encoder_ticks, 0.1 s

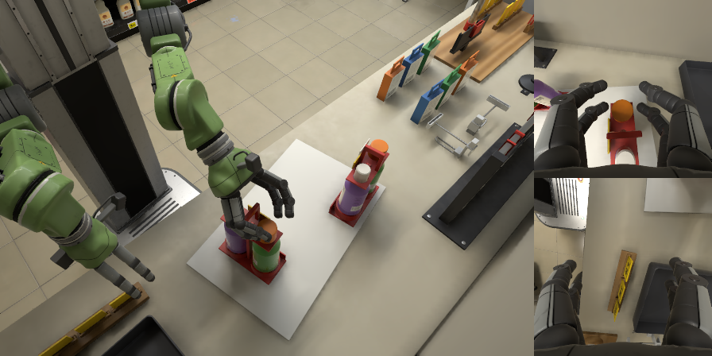R joints 12 -26 73 68 124 149 101, 452 -256 137, 5 7 -100, 99 13 6, 126, tips 18 -74 147, 18 74 147, -18 74 147, -18 -74 147. L joints -31 -12 74 46 -4 -77 145, 643 -27 218, 76 0 -65, 1 -100 1, 44, tips 18 30 147, 18 -30 147, -18 -30 147, -18 29 147. Torso joints 794. Base. Camera 831 -274 806, -36 44 -82, 76 65 2
2183,1753,2877,2824,3458,3742,3203,126,18,-74,147,18,74,147,-18,74,147,-18,-74,147,1691,1917,2885,2576,1998,1168,3703,44,18,30,147,18,-30,147,-18,-30,147,-18,29,147,794,0,0,2048

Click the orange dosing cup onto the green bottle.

2183,1753,2877,2824,3458,3742,3203,126,18,-74,147,18,74,147,-18,74,147,-18,-74,147,1691,1914,2886,2578,1999,1168,3703,42,18,27,147,18,-27,147,-18,-26,147,-18,26,147,794,0,0,2048
